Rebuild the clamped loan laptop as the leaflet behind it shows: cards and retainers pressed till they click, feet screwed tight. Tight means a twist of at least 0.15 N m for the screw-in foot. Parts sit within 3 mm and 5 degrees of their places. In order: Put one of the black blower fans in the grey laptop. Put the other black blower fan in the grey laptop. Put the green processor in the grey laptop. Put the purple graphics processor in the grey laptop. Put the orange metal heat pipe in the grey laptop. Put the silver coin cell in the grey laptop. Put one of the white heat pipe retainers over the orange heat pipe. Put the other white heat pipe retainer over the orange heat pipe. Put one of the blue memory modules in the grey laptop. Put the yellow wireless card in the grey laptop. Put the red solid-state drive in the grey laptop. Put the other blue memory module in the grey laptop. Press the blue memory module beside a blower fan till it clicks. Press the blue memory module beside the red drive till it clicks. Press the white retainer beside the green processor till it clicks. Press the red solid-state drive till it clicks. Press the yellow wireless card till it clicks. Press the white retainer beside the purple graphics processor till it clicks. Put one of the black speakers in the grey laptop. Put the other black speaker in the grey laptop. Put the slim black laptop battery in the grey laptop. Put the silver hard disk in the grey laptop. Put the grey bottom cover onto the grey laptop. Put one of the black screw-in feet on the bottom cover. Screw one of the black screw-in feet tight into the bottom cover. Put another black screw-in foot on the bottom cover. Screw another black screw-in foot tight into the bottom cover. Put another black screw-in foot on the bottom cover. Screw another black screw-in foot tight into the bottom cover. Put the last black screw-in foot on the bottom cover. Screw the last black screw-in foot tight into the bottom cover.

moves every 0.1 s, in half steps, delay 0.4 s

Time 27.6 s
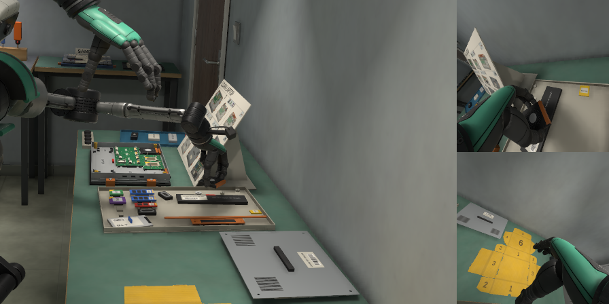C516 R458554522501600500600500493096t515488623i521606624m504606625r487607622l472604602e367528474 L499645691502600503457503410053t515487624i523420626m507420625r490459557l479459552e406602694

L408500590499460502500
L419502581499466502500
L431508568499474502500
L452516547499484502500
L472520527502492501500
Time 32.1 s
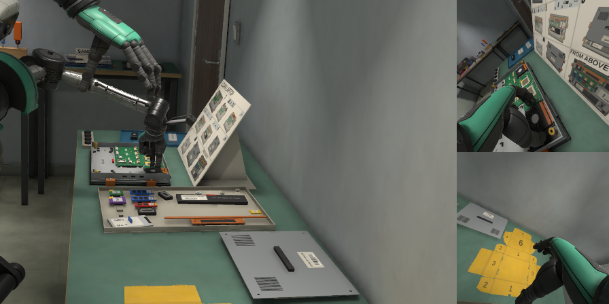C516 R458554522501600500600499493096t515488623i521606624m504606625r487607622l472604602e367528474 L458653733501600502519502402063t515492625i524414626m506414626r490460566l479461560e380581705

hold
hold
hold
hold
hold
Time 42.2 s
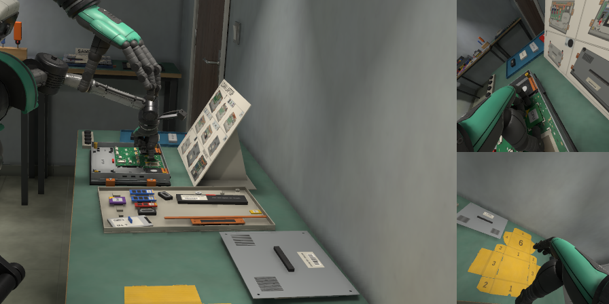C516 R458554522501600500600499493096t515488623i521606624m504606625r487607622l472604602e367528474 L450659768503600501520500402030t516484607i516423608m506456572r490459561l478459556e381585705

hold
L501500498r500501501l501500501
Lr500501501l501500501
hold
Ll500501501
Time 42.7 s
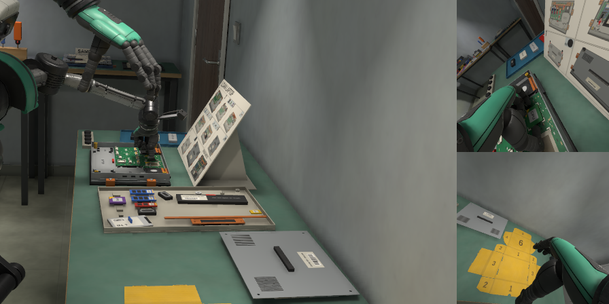C516 R458554522501600500600499493096t515488623i521606624m504606625r487607622l472604602e367528474 L450659768503600501520500402029t516484607i516423608m506456574r490459565l478460558e381585705

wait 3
L500494500
L500488500
L500480500
L499476498t500502500i500498500
L497470487
L497466472
L494472446
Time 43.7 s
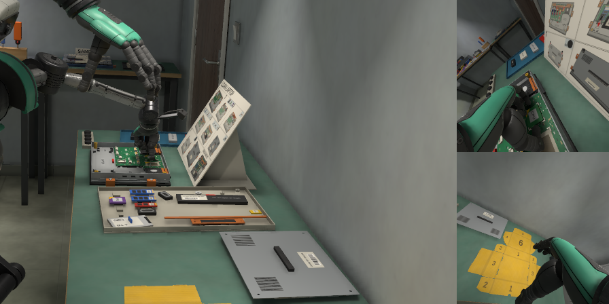C516 R458554522501600500600499493096t515488623i521606624m504606625r487607622l472604602e367528474 L450658768503600501520500402029t516483607i516423608m506456574r490460566l479461560e381584705

L490484418
L485494392499498502500
L483498375
L484500367e476480497
L484502365
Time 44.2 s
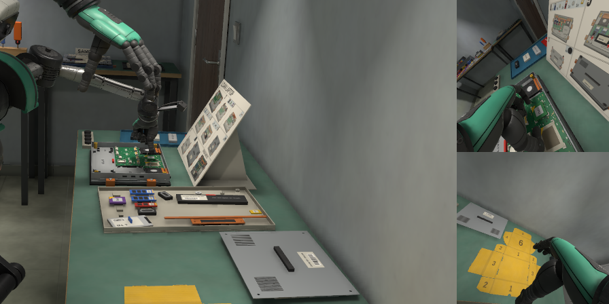C516 R458554522500600500600500493096t515488623i521606624m504606625r487607622l472604602e367528474 L449651762503600501520500402032t516485607i516421608m506456574r490460566l479461560e377578705

L484500365497498503500
L484502365
L484502365
L484502365499498502500
L484502367
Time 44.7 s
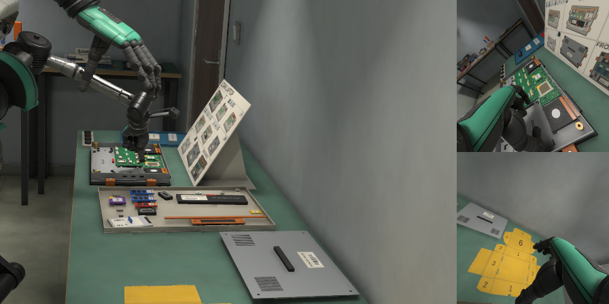C516 R458554522501600500600499493096t515488623i521606624m504606625r487607622l472604602e367528474 L445650730503600502521501402032t516485607i516421608m506456574r490460566l479461560e369571704

L484504371
L488516389497498503500
L491530412
L494538446
L497536474
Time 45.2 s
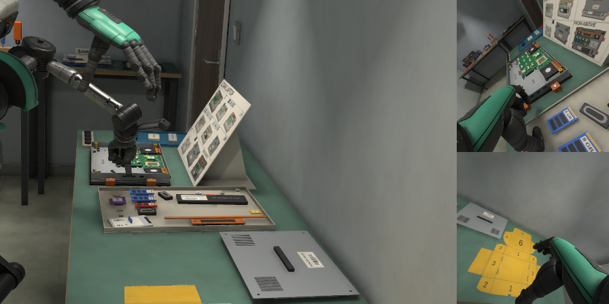C516 R458554522500600500600500493096t515488623i521606624m504606625r487607622l472604602e367528474 L440650694502600502523502403032t516485607i516421608m506456574r490460566l479461560e374575705

L498526491
L501514498
hold
hold
hold
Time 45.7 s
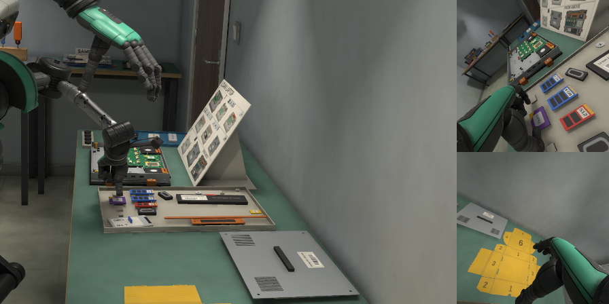C516 R458554522501600500600500493096t515488623i521606624m504606625r487607622l472604602e367528474 L438657675500600501524501403032t516485607i516421608m506456574r490460566l479461560e384588704

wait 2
L499508498500502500500
L497518497500504500500
L497518497
L500512500
hold
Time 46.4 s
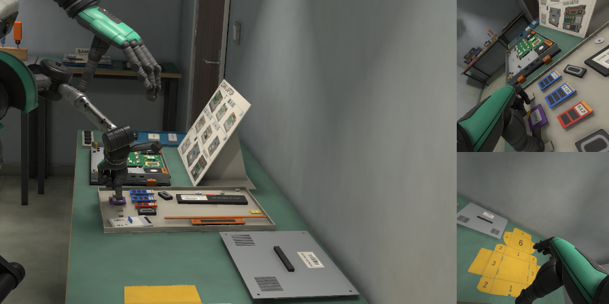C516 R458554522501600500600499493096t515488623i521606624m504606625r487607622l472604602e367528474 L438659674500600501523501403032t516485607i516421608m506456574r490460566l479461560e385589704

hold
hold
Lt500494499i500505500
hold
hold
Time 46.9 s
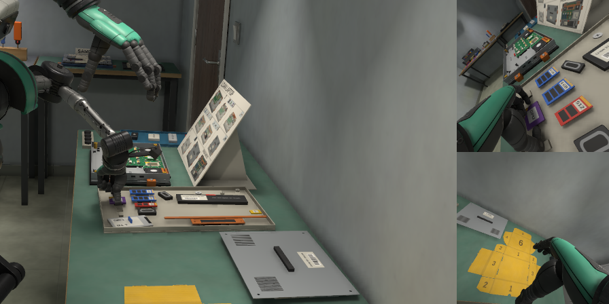C516 R458554522501600500600499493096t515488623i521606624m504606625r487607622l472604602e367528474 L438663674500600501522501402032t516485607i516421608m506456574r490460566l479461560e385590704

Lt501496500i501505500
Li501505500
Lt500500499i500502499
Lt500498499i500503498m500500498r500500497l500500498
Lm500500497l501500497
Lt500496499i501504499m500500497r500500497
Lm500500497r500500497l501499497
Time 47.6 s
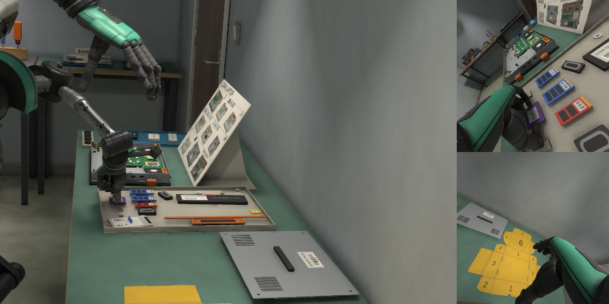C516 R458554522501600500600499493096t515488623i521606624m504606625r487607622l472604602e367528474 L438662674500600501522501402024t517480607i517427608m506456574r490460566l479461560e385590704

Lm500500497r500500497
Lm500500497r500500497l500500498
Li500504499m500500497r500500497l500500498
L500498500
L500494500m500500497r499499498l500499498
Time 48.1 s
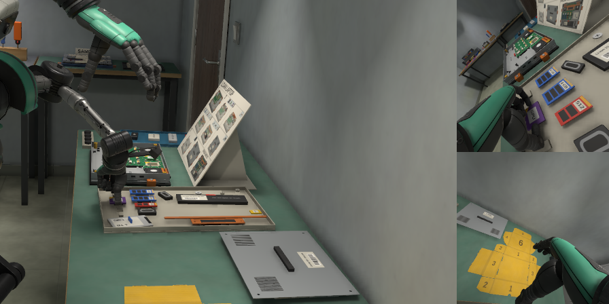C516 R458554522501600500600499493096t515488623i521606624m504606625r487607622l472604602e367528474 L438663674500600501522501402024t516480607i517426608m506456570r490460562l479460556e385590704

L500488500
L500482500
L499474502m500499499r500498499l500499499
L501464504
L504458522500502500500
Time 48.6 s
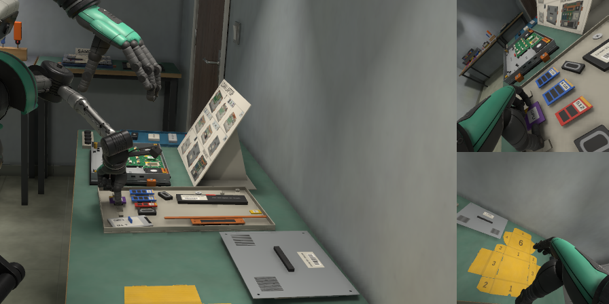C516 R458554522501600500600499493096t515488623i521606624m504606625r487607622l472604602e367528474 L438662674500600501522501402024t516480607i516426608m507456566r490460558l479460553e385590704

L508456552
L513466585
L520482612
L524494629e463462498
L524500636500502500500e469474498
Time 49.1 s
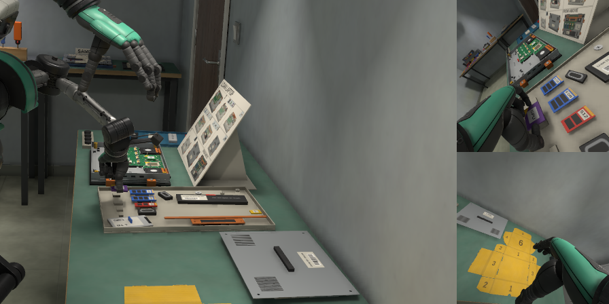C516 R458554522501600500600500493096t515488623i521606624m504606625r487607622l472604602e367528474 L438654676501600501521501402025t516480607i516426608m507455564r490458557l478459552e382585705

L524500636
L524500636502502499500
L524498636502502499500
L523500633
L523502625
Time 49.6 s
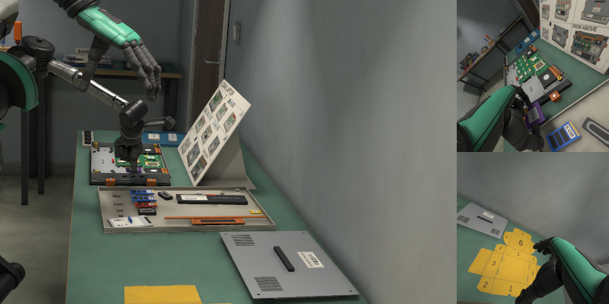C516 R458554522501600500600500493096t515488623i521606624m504606625r487607622l472604602e367528474 L444650709500600500520500402025t516480607i516426608m507455564r490458557l478458552e372574705

L522506608
L515514581
L510522553
L506522529
L503516511
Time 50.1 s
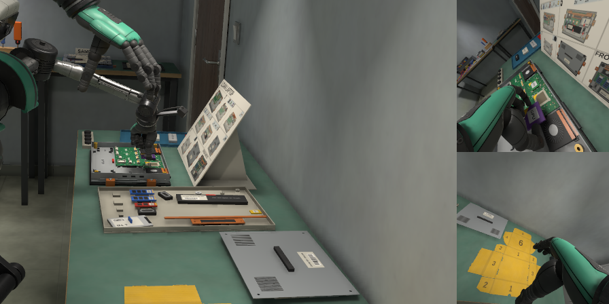C516 R458554522501600500600499493096t515488623i521606624m504606625r487607622l472604602e367528474 L451650743500600500519500402025t516480607i516426608m507455564r490458557l478458552e374575705

L499510502
hold
hold
hold
hold
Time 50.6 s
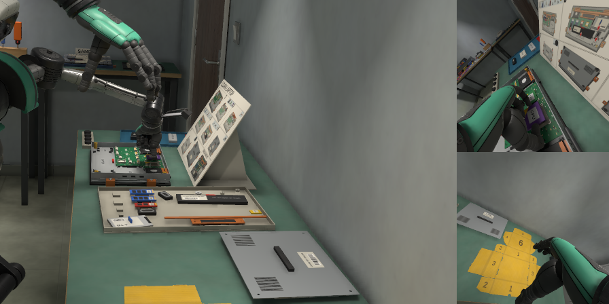C516 R458554522501600500600499493096t515488623i521606624m504606625r487607622l472604602e367528474 L453654754500600500519500402025t516480607i516426608m507455564r490458557l478458552e379581705

hold
L500506500501500498500
L500514500503500497500
L498518499504500495500
L500516500
L500512500501500496500
L501508498t499497499i500503499
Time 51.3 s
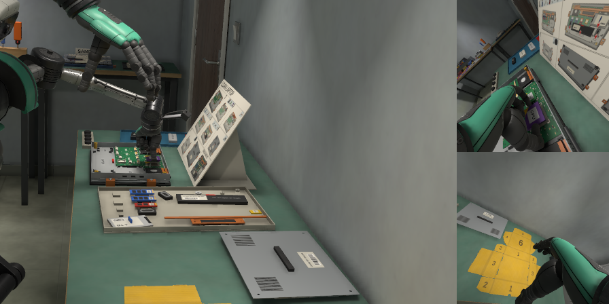C516 R458554522501600500600499493096t515488623i521606624m504606625r487607622l472604602e367528474 L453656754501600501519501402025t516480607i516426608m507455564r490458557l478458552e379581705

L498504499t500499500i500501500
Lt500501500i500499500
Lt500502500
Lt499502501i500497500
Lt500503501i500497500
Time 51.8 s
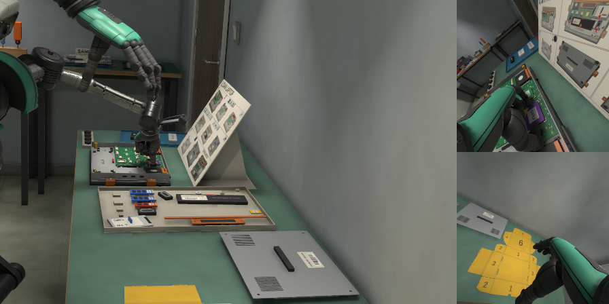C516 R458554522501600500600499493096t515488623i521606624m504606625r487607622l472604602e367528474 L453659754504600503519502402025t516480607i516426608m507455564r490458557l478458552e379581705

Lt499504502i499496500
Lt500503502
hold
hold
hold
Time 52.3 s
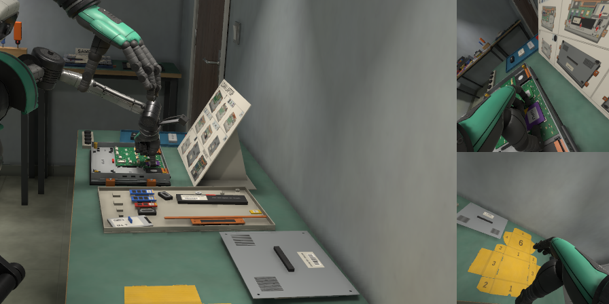C516 R458554522501600500600499493096t515488623i521606624m504606625r487607622l472604602e367528474 L453659754504600503519502402029t516483607i516423608m507455564r490458557l478458552e379581705

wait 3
Lt500501501
hold
Lt499502501
hold
hold
L500496500
L500490500
L500482500t500501500
L501474498t501498497i501503500m500501510r500502509l501502508
L505468489t501492497i501509500
L513466477t501488497i501512500
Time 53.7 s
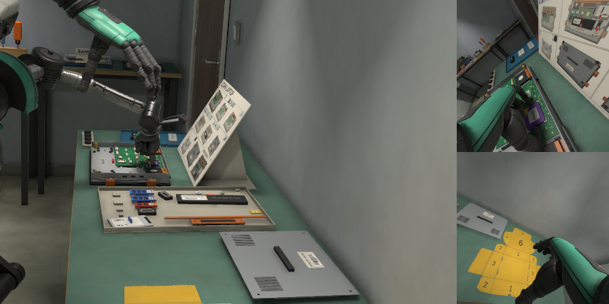C516 R458554522501600500600499493096t515488623i521606624m504606625r487607622l472604602e367528474 L453659754504600502519502402033t515486610i516421608m507455564r490458557l478458552e379581705

L527474449t501489499i501512500
L540484424t502491499i501505500
L553494401499498502500t501494500i501505500
L561498388
L565500381499498502500t499501500i500502499
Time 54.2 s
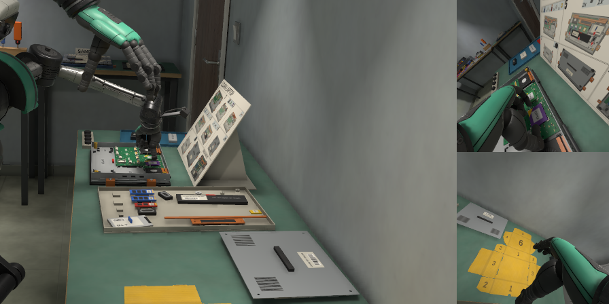C516 R458554522501600500600499493096t515488623i521606624m504606625r487607622l472604602e367528474 L454652751504600503519502402022t516480607i517429608m507456574r490460566l479461559e377579705

L565500381t500502499i501504499m500500499r500500498l500500498
L563502379t500499500i500501500m500500501r500501500l500501500e572558473
L563502379498498501500t500499500i500501500m499500500r500501500e581552463
L565500381t500496499i500503499m500500498r500500499l500500499
L565502381t501500500i499500500m499500500r500499500l500499500
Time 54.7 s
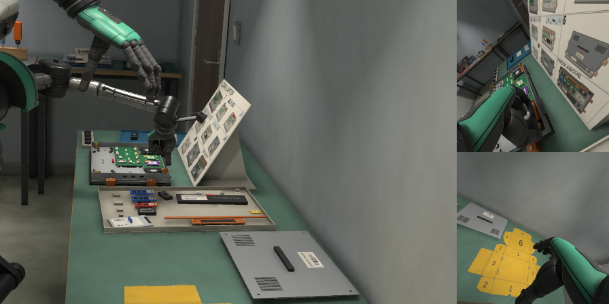C516 R458554522501600500600499493096t515488623i521606624m504606625r487607622l472604602e367528474 L468650725503600503521502402008t517470607i518437608m507456574r490460566l479461560e387589704

L563502379499500502500t500498499i500502499m500500499r500499500l500499499e586528437
L563502379497498503500t500499501i500498501m500500502r500500501l500500501e589496436
L563500381e588474431
L561502386e581476425
L553512401e565492425
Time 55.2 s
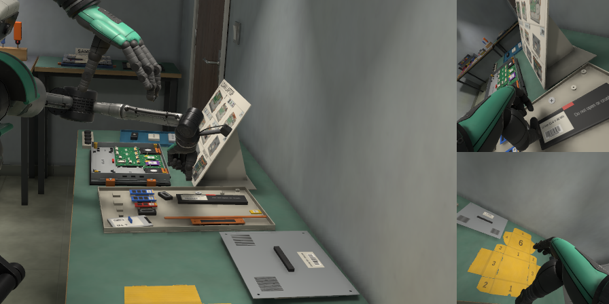C516 R458554522501600500600499493096t515488623i521606624m504606625r487607622l472604602e367528474 L484650693502600502522501402005t517469606i518440607m506456573r490460565l479461559e408603693

L541528420
L526536451
L510538478
L502528494
L500514500
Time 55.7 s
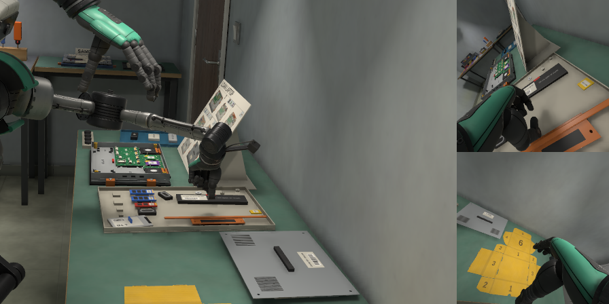C516 R458554521501600500600499493096t515488623i521606624m504606625r487607622l472604602e367528474 L500652662500600501523501403005t517468607i518438608m506456574r490460566l478461559e429601673

L499504502500500500500
hold
hold
hold
hold
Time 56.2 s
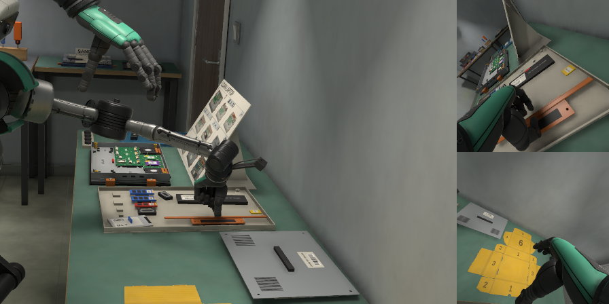C516 R458554522501600500600499493096t515488623i521606624m504606625r487607622l472604602e367528474 L504659655501600501523500403006t517468607i518438608m506456574r490460566l478461559e433604666

L500508500
L500516500
L500516500
L501512498
L499506498
L498502499
Lt500501500
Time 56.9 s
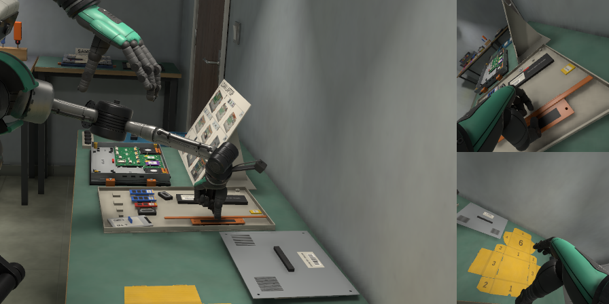C516 R458554522501600500600499493096t515488623i521606624m504606625r487607622l472604602e367528474 L504661655500600501523501403006t517468607i518438608m506456574r490460566l478461559e433605665

hold
Lt500498500
Lt500495500
hold
hold
hold
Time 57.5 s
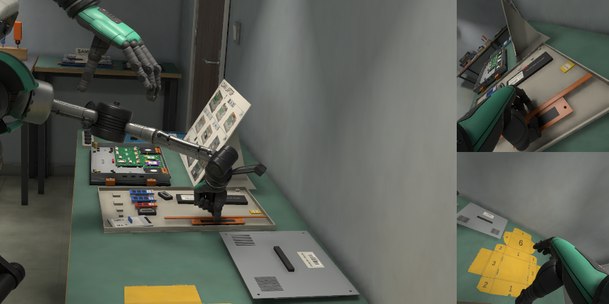C516 R458554522501600500600499493096t515488623i521606624m504606625r487607622l472604602e367528474 L504663655501600501523500403006t518468606i518438608m506456575r490460566l478461559e433606665

Lt500501499i500503498m500500499
Lt501496497i501509496m500500497r500500498l501500498
Lt501491494i502513493r500500497
Lt502489494m500500497l501499497
Lt502487493i503513493m500500497r500500497
Lm500500497r500500497l501500498
Lm500500497r500500497l500500498
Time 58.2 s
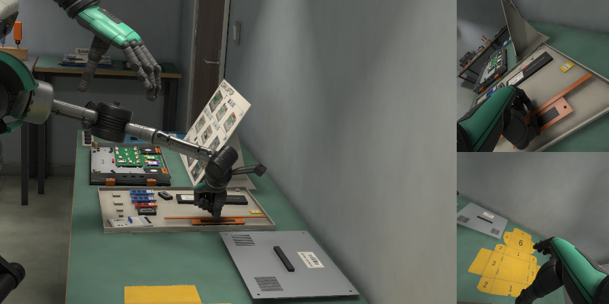C516 R458554522501600500600499493096t515488623i521606624m504606625r487607622l472604602e367528474 L504663655500600501523501403002t518464605i518439607m506456573r490460565l479461559e433606665

Lt500487493m500500497r500500497l500500498
hold
L500494500m500500497r500499497l500499498
L500484500
L500470500m500500497l500499498
